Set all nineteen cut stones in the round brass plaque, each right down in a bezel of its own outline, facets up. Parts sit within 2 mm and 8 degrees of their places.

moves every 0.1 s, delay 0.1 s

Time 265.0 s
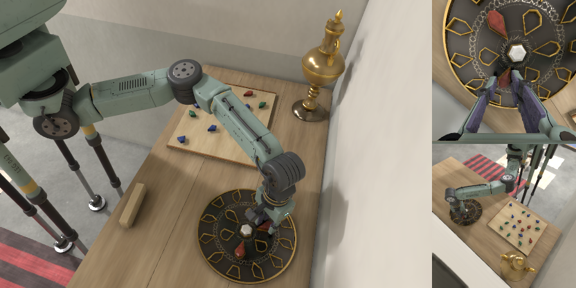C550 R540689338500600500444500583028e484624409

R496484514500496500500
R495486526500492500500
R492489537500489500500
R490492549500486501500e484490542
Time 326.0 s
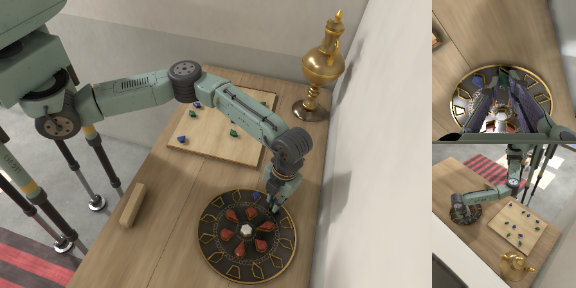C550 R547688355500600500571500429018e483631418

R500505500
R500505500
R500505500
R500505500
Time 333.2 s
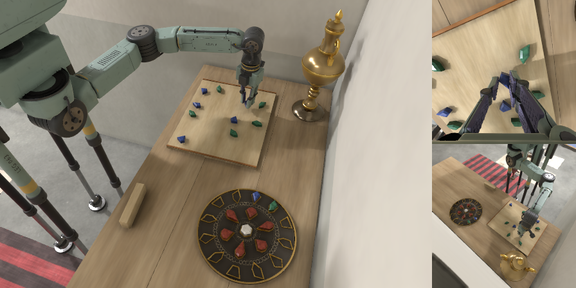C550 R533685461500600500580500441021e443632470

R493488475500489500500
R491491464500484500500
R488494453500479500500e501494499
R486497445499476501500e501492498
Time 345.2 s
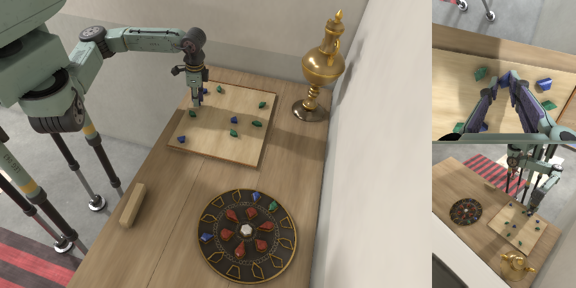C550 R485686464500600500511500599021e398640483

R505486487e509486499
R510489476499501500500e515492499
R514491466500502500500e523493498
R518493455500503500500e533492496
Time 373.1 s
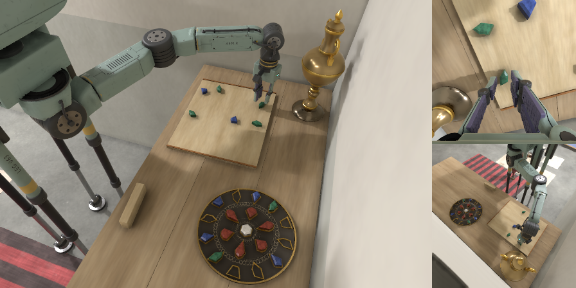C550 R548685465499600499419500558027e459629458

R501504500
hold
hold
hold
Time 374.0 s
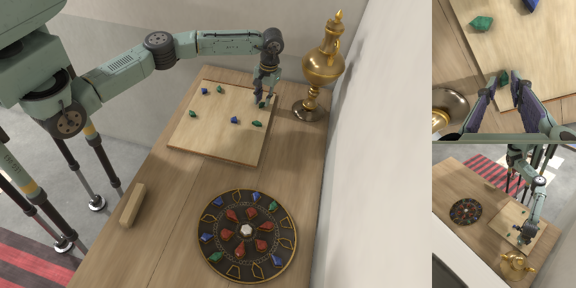C550 R549689465500600500419500558027e459631458

R500503500
hold
hold
R500500500500500500473
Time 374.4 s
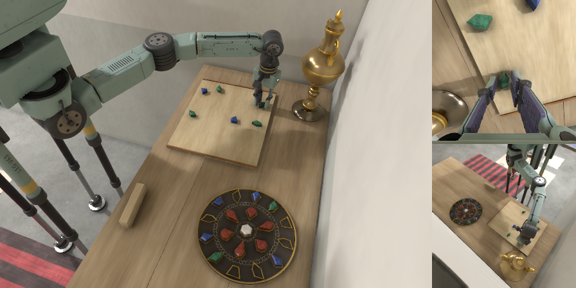C550 R549690465500600500419500558027e459632458

hold
hold
hold
hold
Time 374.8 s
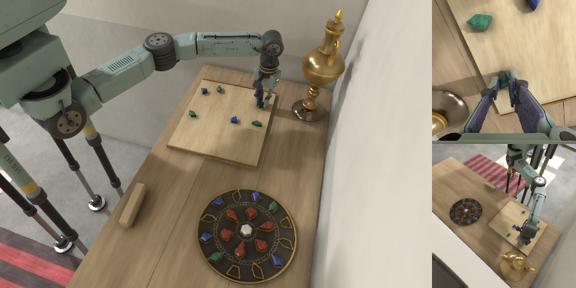C550 R549690465500600500419500558018e459632458

hold
hold
hold
hold
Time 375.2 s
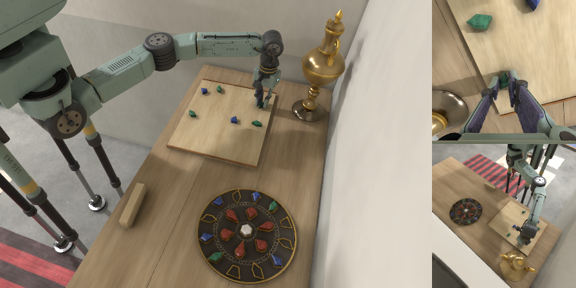C550 R549690465500600500419500558018e459632458

hold
R500496500
R500492500
R500487500
R500484499
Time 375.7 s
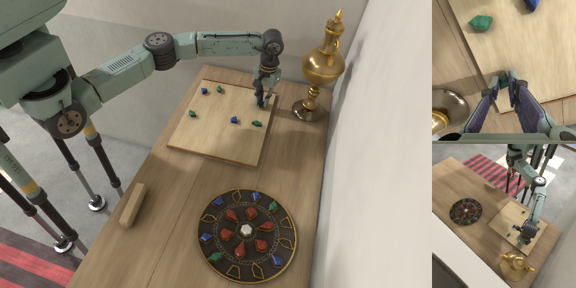C550 R549689465500600500419500558018e459631458

R500485493500502500500
R501487485500504500500
R501489473500507500500e501490498
R501490462500510500500
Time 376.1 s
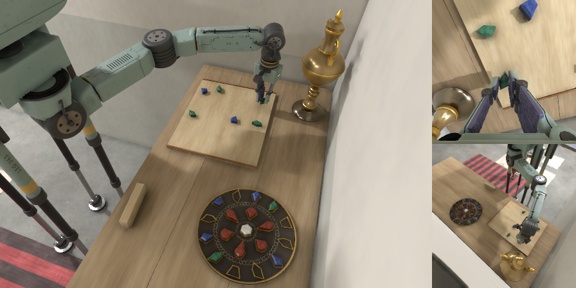C550 R549683462500600500420500560018e459629457

R501494451500514500500
R501496443500516500500
R501498438500517501500e509498489
R501499435499518501500e513496485
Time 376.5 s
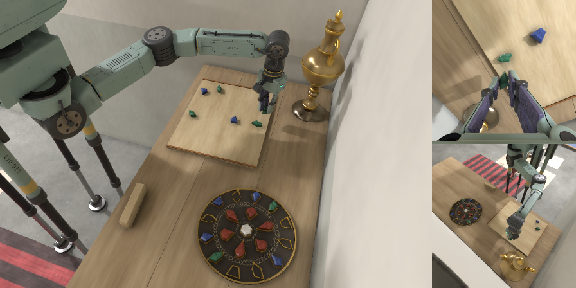C550 R550679443500600501433500574018e460626456

R502500434499519500500e516498482
R502501436499518500500e517501480
R501500436500518500500e518500477
R501500436500518500500e520500473
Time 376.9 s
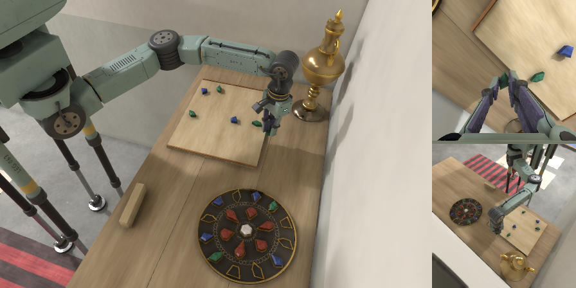C550 R550679415500600500455500589018e467625448

R502500436500518500500e519500470
R502500435499518500500e520502467
R501500436499518500500e519502465
R501500435499518500500e518500461
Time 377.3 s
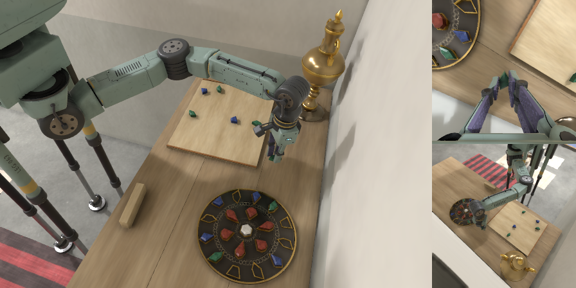C550 R551679387500600500480499598018e475626436

R502500435500518500500e517499456
R502500435500518499500e515501455
R501501436500518499500e513502453
R501503438500517499500e511503450
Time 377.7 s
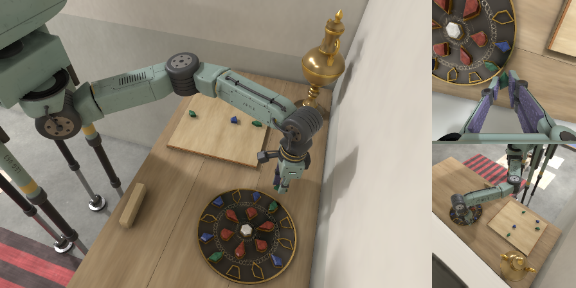C550 R552679359499600500507500600018e483626417

R501505442499516500500e507504452
R501508450499514500500
R501509463500510499500
R501511475500507499500
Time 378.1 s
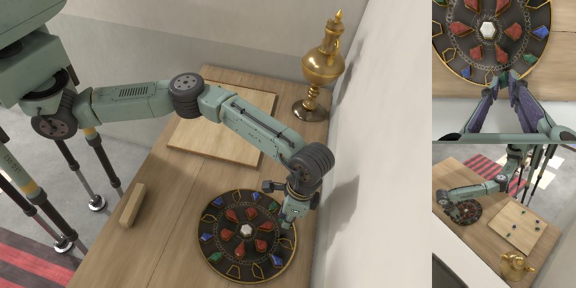C550 R552681335499600500530500595018e486628396

R501510486499504499500
R501508493499502500500
R500506497500501500500
R500504499
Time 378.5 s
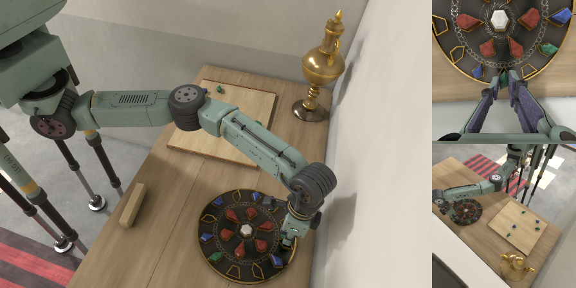C550 R552686328500600500537500593018e486630389

R500502500
hold
hold
R500502500
R500504500
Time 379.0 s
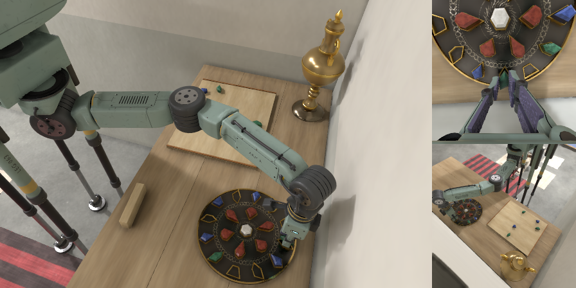C550 R552687327500600500538500593018e486631389

R500505500
R500505500
R500505501
R500505501
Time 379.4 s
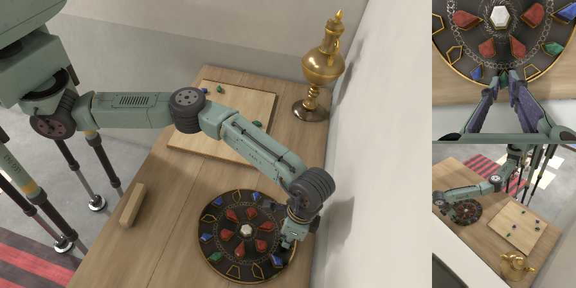C550 R552689327500600500538500593018e487632389

R500505500
R500505500
R500504500
R500503500
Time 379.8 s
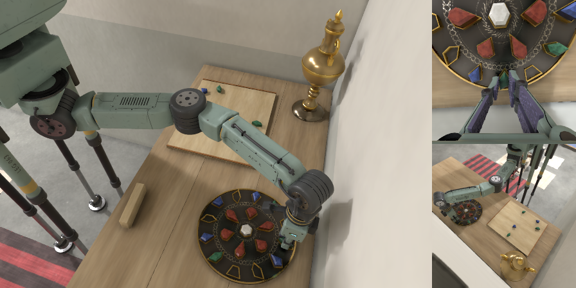C550 R552691327500600500538500593018e487633389

R500503500
hold
hold
R500500500500500500510
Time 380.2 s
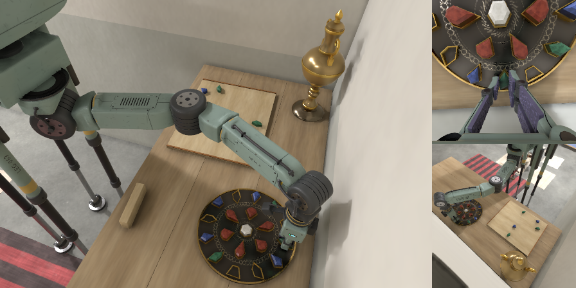C550 R552692327500600500538500593018e487634389

R500500500500500500507
hold
hold
hold
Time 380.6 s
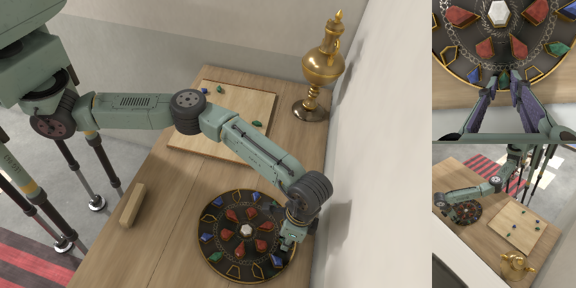C550 R552692327500600500538500593025e487634389

hold
R500496500
R500492500
R500487500
R500484501500500500504e499490500
R499483506e498486507
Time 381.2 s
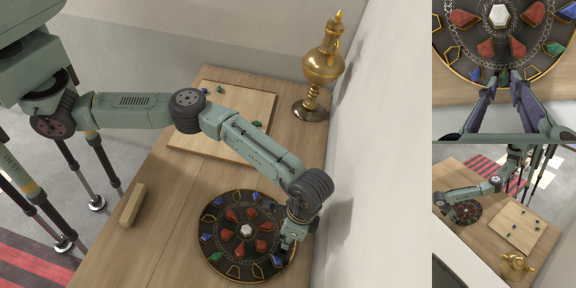C550 R552689327500600500538500593025e487632389

R499483515500501500500e499490515
R498486528500502500500e499493528
R497489539500503500500e498494538
R495492550500504500500e495495548
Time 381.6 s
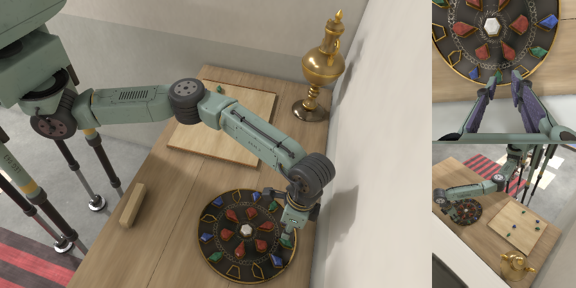C550 R552682334500600500539500592029e486628396

R495495559500504501500e490496554
R494498564500504501500e487498555
R494499565500504501500e484499552
R494500567500505501500e481502551
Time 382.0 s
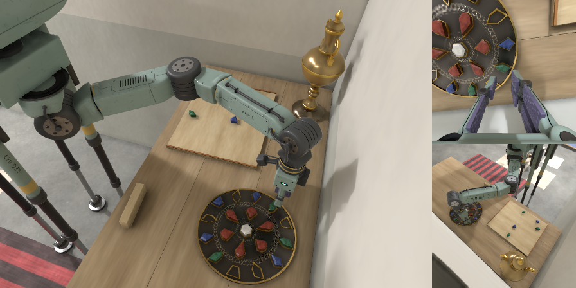C550 R550679357501600500544500590029e482626418

R495499565500505501500e480502545
R494500567501504501500e477500543
R494501567501504501500e476500539
R494500564500505500500e476502536
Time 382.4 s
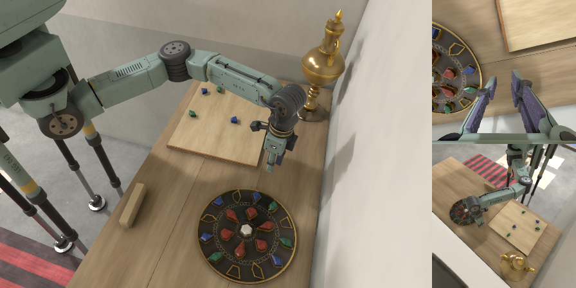C550 R547679386500600500550500587029e474626439

R494500566500505500500e475502534
R494501565500504501500e476502529
R495503564500504501500e477501525
R495506558501504500500
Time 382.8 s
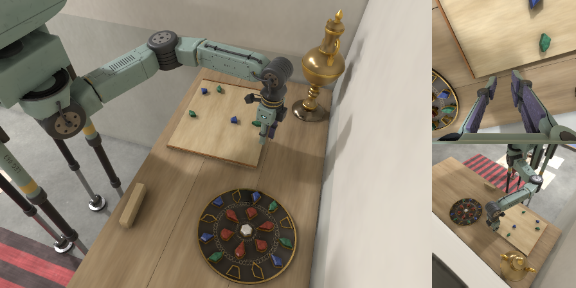C550 R544679414500600500556500583029e463627453

R496508550501503500500
R497510537501503500500
R498510526
R498510516
